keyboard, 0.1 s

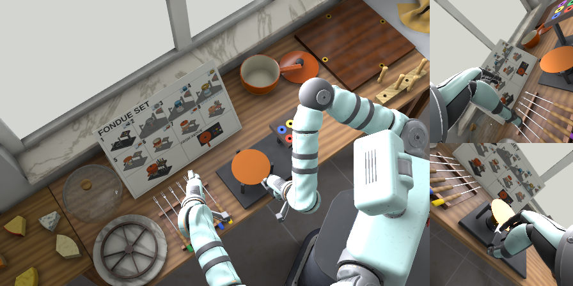R 114 1456 540, -5 100 7, -56 -9 82, 27, tips 13 12 105, 13 66 105, 6 37 62. L -110 1316 488, -4 98 20, 17 21 -96, 81, tips 13 10 103, 18 -89 104, 3 -90 105. Base. Camera 1558, -4 90 44, 100 5 0

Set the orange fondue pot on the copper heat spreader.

R> r11
